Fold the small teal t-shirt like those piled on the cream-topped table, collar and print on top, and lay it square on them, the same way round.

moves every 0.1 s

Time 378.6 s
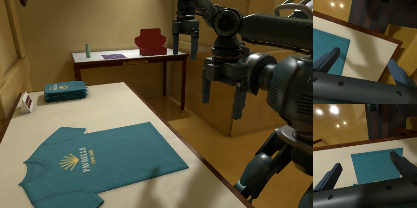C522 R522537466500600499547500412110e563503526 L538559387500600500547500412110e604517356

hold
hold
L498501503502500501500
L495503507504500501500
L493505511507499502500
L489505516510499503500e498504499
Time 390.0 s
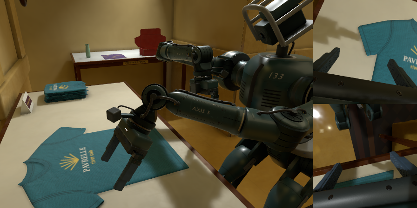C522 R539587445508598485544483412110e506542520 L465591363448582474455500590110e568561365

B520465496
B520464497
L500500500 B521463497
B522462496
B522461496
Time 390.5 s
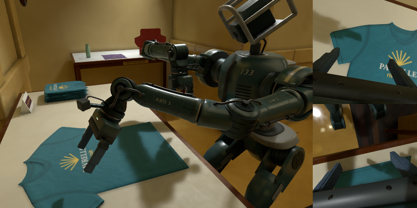C522 R519587459508598484543483411110e488542535 L444591378448582475457500590110e547561379

B521461496
B521462497
B521462497
B521464496
B520464496
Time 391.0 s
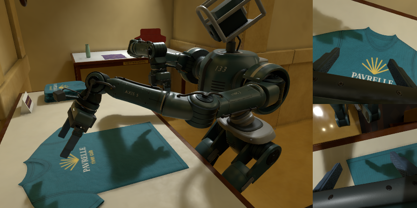C522 R499587474507598484541483411110e469542550 L423591394448582476458500591110e526561393

B520465497
B519467497
B518469497
B516471497
B514474498
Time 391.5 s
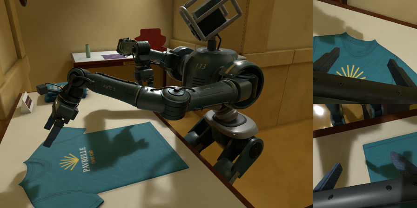C522 R484587485507598484540483410110e453542563 L407591407448582476459500591110e508561406

B513477498
B512480498
B510482498
B508485498
B506489499
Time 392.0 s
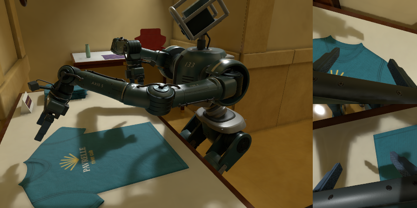C522 R473587494507598484540483410110e443542572 L396591416447582476460500592110e497561414

B505492499
B503495500
hold
hold
R502500497500500500460 L500501500500500500460
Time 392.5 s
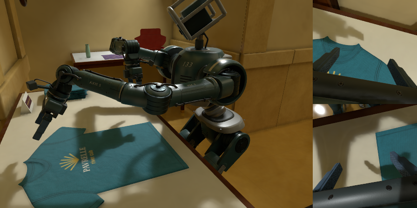C522 R472587495507598484540483410109e441542573 L394591417447582477460500591110e495561415

R503500494501500500460 L499502500500500500460
R505501490501500501460 L499504501500500500460
R507501486501500501460 L499505501500500500460
R510501482502500501463 L499506501500500500460
R512503479502501501500 L498507501
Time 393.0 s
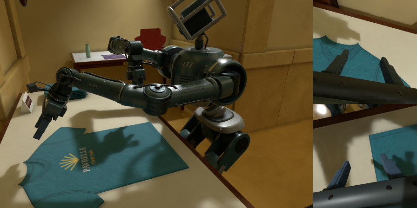C522 R476587487506599487540486409065e441540564 L394593417447582476460500591067e495562416

R513505476503501501500 L498509501
R513506474503500501500 L498510502500501500500
R513507474503500502500 L498510501
R513509476503501502500 L497510501
R512511479502501501500e508496470 L497511502
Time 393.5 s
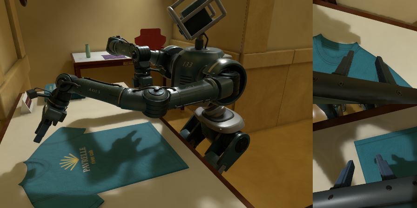C522 R483592474503600493539492408050e443538544 L392599418447582477460500592050e494565417

R510512481502500501500e507498475 L497511502
R509512483503500501500 L497510502
R508513485503501501500 L498510502500501500500
R507514487503501502500 L498510502
R506514489503500502500 L497510501
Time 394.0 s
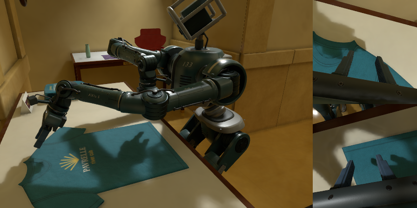C522 R488599466500600499538499408050e447538531 L391605419447582477461500592050e493567419

R504515492 L497510501
R503517494 L497510502
R503519495500500500500 L498509502
R502519497 L498508501
R501517498 L498507501501501500500
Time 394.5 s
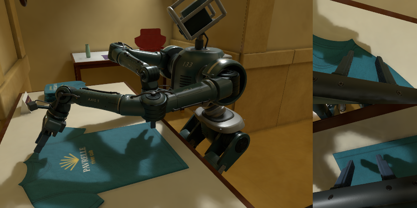C522 R490608463500600500538500408050e449543525 L389610420447582478461500592050e493569421

R501514499 L499505501
R501510499 L499503500500500500500
R500507500 L499502500
hold
hold
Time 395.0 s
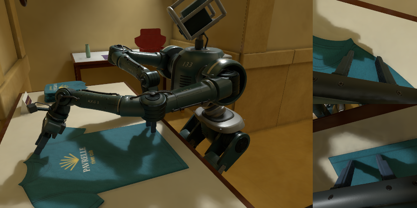C522 R490613462500600500538500408050e448546524 L389611420447582478462500592050e492570422

hold
R500501500
R500502500 L500502500
R500503500 L501503500
R500504500 L501505500
R501505500 L500505500
